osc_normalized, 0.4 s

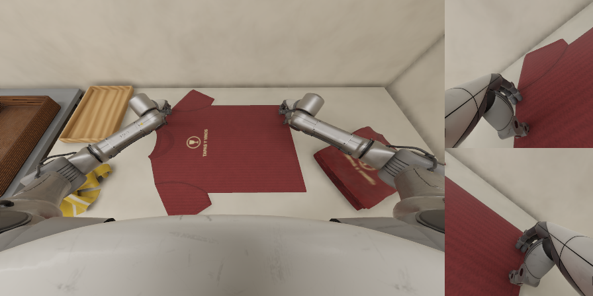R 679 -320 20, 2 0 -100, 100 0 2, 49, tips 13 18 134, 25 83 135, 7 84 135, -11 84 131. L 678 292 19, 2 0 -100, -100 0 -2, 50, tips 13 -18 134, 25 -84 136, 6 -83 135, -11 -84 131. Base. Head 0 60. Camera 122 0 674, 49 0 -87, 0 -100 0

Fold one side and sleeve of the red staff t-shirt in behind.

[-0.001, -0.002, -0.040, 0.000, 0.000, 0.000, 0.06, 0.000, 0.000, 0.000, 0.000, 0.000, 0.000, 0.000, 0.000, 0.000, 0.000, 0.000, 0.000, -0.002, -0.001, -0.031, 0.000, 0.000, 0.000, 0.05, 0.000, 0.000, 0.000, 0.000, 0.000, 0.000, 0.000, 0.000, 0.000, 0.000, 0.000, 0.000, 0.000, 0.000, 0.000, 0.000, 0.000]
